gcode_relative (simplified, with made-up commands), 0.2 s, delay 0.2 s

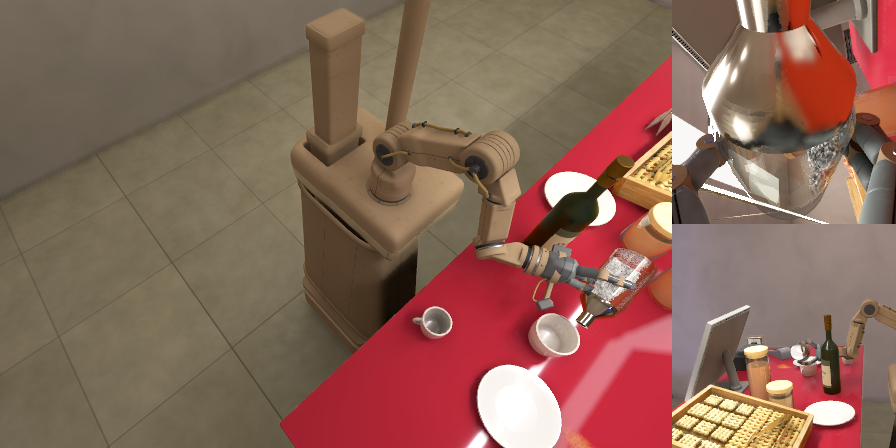R 553 74 146, 92 36 12, -2 37 -93, 63, tips 0 -40 122, 10 37 123, -10 38 123. Camera 396 -485 768, -40 36 -84, 67 75 0

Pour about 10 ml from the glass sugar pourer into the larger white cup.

G91 G1 X0.0 Y0.0 Z0.0 A0.0 B0.0 C0.0 S48.4
